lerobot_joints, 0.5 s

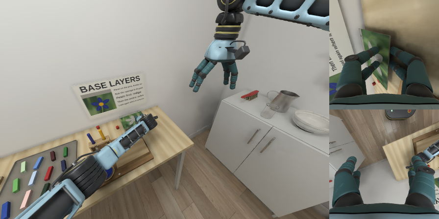R joints 151 33 -130 78 -44 102 121, 465 -232 387, 0 0 -100, 0 100 0, 112, tips 19 -66 131, 19 66 131, -19 66 131, -19 -66 131. L joints 59 -3 -62 48 0 -71 76, 704 66 28, 71 30 -63, -59 -24 -77, 20, tips 19 18 131, 19 -18 131, -19 -18 131, -19 18 131. Torso joints 633. Base. Camera 140 -15 547, 79 -12 -60, -16 -99 0
{"right_j1.pos": 151.4, "right_j2.pos": 33.1, "right_j3.pos": -130.0, "right_j4.pos": 77.6, "right_j5.pos": -43.8, "right_j6.pos": 102.4, "right_j7.pos": 121.5, "right_grip.pos": 100, "right_thumb_x.pos": 18.6, "right_thumb_y.pos": -65.8, "right_thumb_z.pos": 131.2, "right_index_x.pos": 18.6, "right_index_y.pos": 65.7, "right_index_z.pos": 131.2, "right_middle_x.pos": -18.6, "right_middle_y.pos": 65.7, "right_middle_z.pos": 131.2, "right_ring_x.pos": -18.6, "right_ring_y.pos": -65.7, "right_ring_z.pos": 131.2, "left_j1.pos": 59.4, "left_j2.pos": -2.9, "left_j3.pos": -62.4, "left_j4.pos": 48.4, "left_j5.pos": -0.1, "left_j6.pos": -71.3, "left_j7.pos": 75.6, "left_grip.pos": 18, "left_thumb_x.pos": 18.6, "left_thumb_y.pos": 18.4, "left_thumb_z.pos": 130.7, "left_index_x.pos": 18.6, "left_index_y.pos": -18.1, "left_index_z.pos": 131.0, "left_middle_x.pos": -18.6, "left_middle_y.pos": -18.1, "left_middle_z.pos": 131.0, "left_ring_x.pos": -18.6, "left_ring_y.pos": 18.1, "left_ring_z.pos": 131.0, "t1.pos": 632.7, "forward.pos": 0.0, "left.pos": 0.0, "turn_left.pos": 0.0}

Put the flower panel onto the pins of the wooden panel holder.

{"right_j1.pos": 151.4, "right_j2.pos": 33.1, "right_j3.pos": -130.0, "right_j4.pos": 77.6, "right_j5.pos": -43.8, "right_j6.pos": 102.4, "right_j7.pos": 121.5, "right_grip.pos": 100, "right_thumb_x.pos": 18.6, "right_thumb_y.pos": -65.8, "right_thumb_z.pos": 131.2, "right_index_x.pos": 18.6, "right_index_y.pos": 65.7, "right_index_z.pos": 131.2, "right_middle_x.pos": -18.6, "right_middle_y.pos": 65.7, "right_middle_z.pos": 131.2, "right_ring_x.pos": -18.6, "right_ring_y.pos": -65.7, "right_ring_z.pos": 131.2, "left_j1.pos": 59.8, "left_j2.pos": -3.2, "left_j3.pos": -62.2, "left_j4.pos": 47.7, "left_j5.pos": 0.0, "left_j6.pos": -71.0, "left_j7.pos": 75.4, "left_grip.pos": 5, "left_thumb_x.pos": 18.6, "left_thumb_y.pos": 11.3, "left_thumb_z.pos": 130.7, "left_index_x.pos": 18.6, "left_index_y.pos": -9.7, "left_index_z.pos": 131.1, "left_middle_x.pos": -18.6, "left_middle_y.pos": -9.7, "left_middle_z.pos": 131.1, "left_ring_x.pos": -18.6, "left_ring_y.pos": 9.7, "left_ring_z.pos": 131.1, "t1.pos": 632.7, "forward.pos": 0.1, "left.pos": 0.3, "turn_left.pos": 0.0}
